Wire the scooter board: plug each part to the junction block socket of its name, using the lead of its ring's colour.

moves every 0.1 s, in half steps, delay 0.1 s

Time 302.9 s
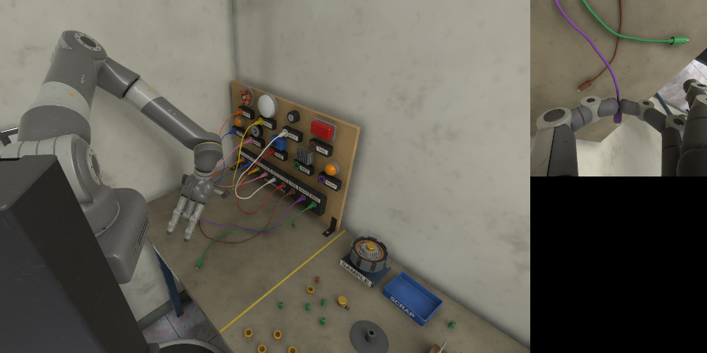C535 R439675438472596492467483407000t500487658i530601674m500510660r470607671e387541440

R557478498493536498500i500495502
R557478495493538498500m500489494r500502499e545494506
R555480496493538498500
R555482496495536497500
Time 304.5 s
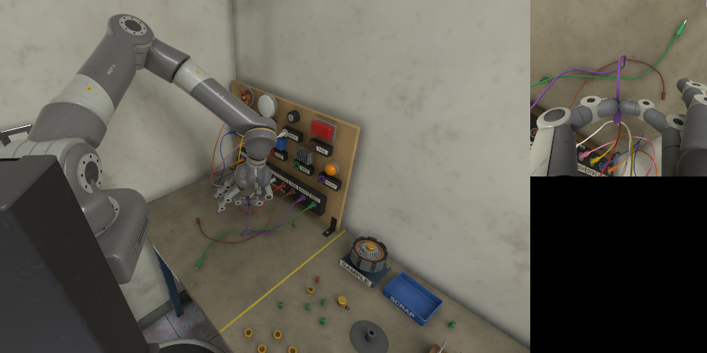C535 R486659435485598508402485490000t500487658i530595676m500510660r470608670e416534440

R547484496502536490500
R547486496503536492500
R547486496503536492500
R548484497503536492500
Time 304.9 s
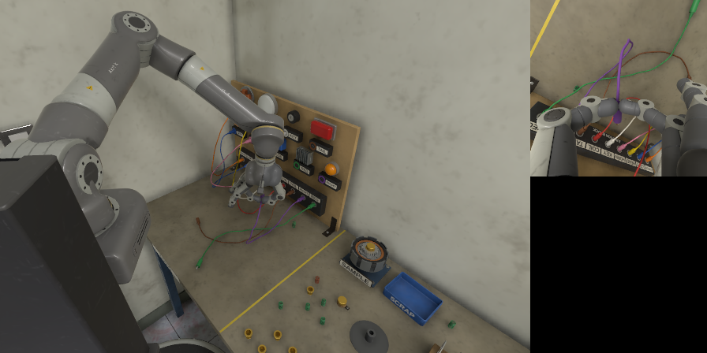C535 R497655434494599513402491518000t500487658i530595676m500510660r470608670e420532439

R548484497503536492500
R547486499503538492500t500508495m500490495
R551488500505538493500e514506501
R559486504505536493500
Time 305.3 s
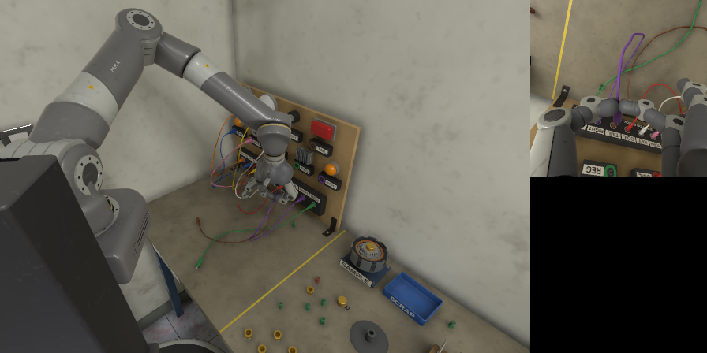C535 R508652433504599516411496546000t500487658i530595676m500510660r470608670e423531438

R575484509505532493500
R585484515507528493500
R586488525506520495500
R579494532504510496500
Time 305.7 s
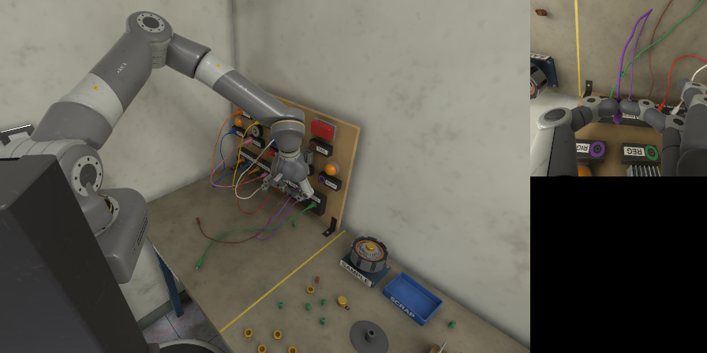C535 R524649436512598518425497566000t500488658i530595676m500511660r470608670e430533437

R558498532e536526498
R535500525
R516500515t500506496m500491496
R505500503t500504497i500499500m500495498
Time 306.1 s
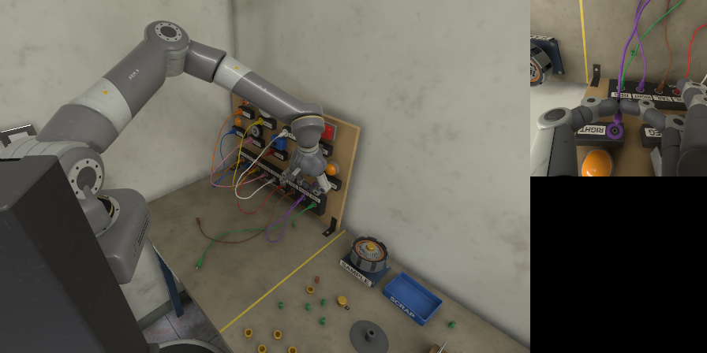C535 R537648442514597519428497570000t500488658i530595676m500511660r470608670e439538436

Ri500501500m500496498
Rr500501499
Ri500502499
Ri500502499
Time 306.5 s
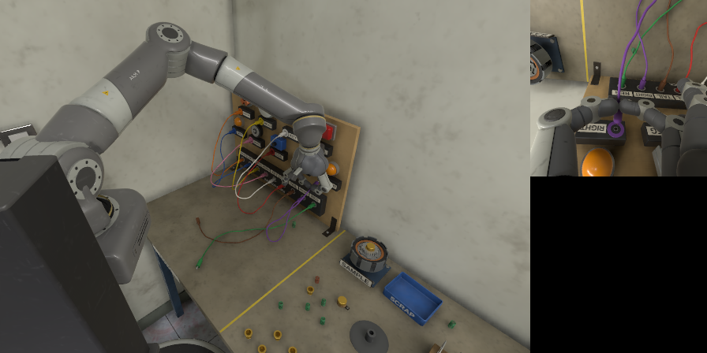C535 R538648443514597519428497569000t500488658i530596676m500511661r470608670e439538436

R503498503r500498501
R511498506r500496502
R512498508
R511500509r500496502
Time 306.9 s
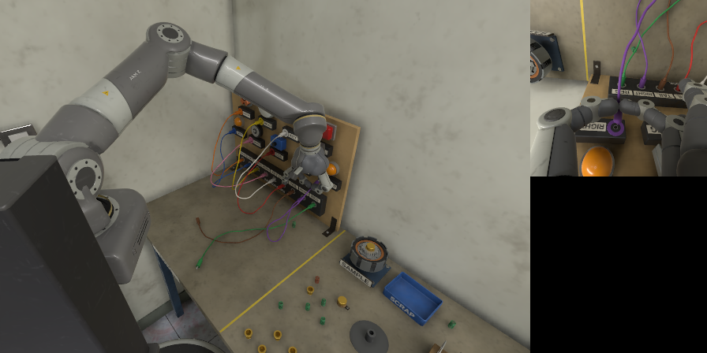C535 R539648444515597519428497570000t500488658i530597675m500511661r470606671e440538436

R507502507r500496502
R505504506
R505502503503500500500r500496502
R504500502
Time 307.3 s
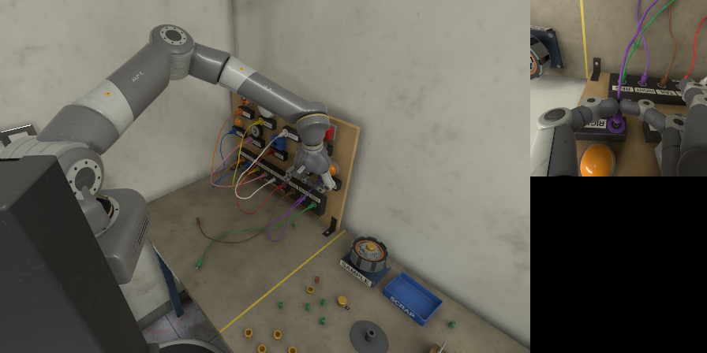C535 R541648445514597520428497569000t500488658i530597675m500511661r470602673e442539436

R503496503503500497500r500496502
R501494504505500493500t500505496i500499500m500494497r500496502
R500490506508500491500t500506496i500498501m500493497
R500486506510500491500m500492496r500497501
